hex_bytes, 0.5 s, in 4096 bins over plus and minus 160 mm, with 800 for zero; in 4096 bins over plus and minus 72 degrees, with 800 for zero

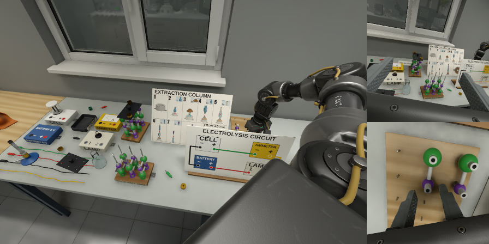R 367 665 568, 0 100 0, -97 0 -23, 37. L -534 287 84, 43 7 90, 90 0 -43, 110. Base. Head -38 44. Camera 742, 0 69 72, 100 0 0

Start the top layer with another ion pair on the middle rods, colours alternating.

80280698E800800800AA5800800800800800800000800800800800800
